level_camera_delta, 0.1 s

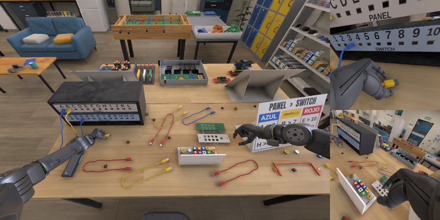R 319 512 282, -32 94 -11, -33 0 95, 12, tips 13 22 105, 13 57 106, 5 36 62, -8 34 56, -18 33 50. L -378 725 432, 44 85 30, 56 0 -83, 17, tips 12 -18 104, 13 -60 105, 5 -36 63, -8 -34 56, -18 -33 50. Base. Head 0 48. Camera 742, 0 75 67, 100 0 0

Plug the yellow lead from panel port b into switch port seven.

R500500500500500500501t500500500i500500500m500500499r500500500l500500499 L500501499500499500500t500500500i500500500m500500500l500500500 B500500500
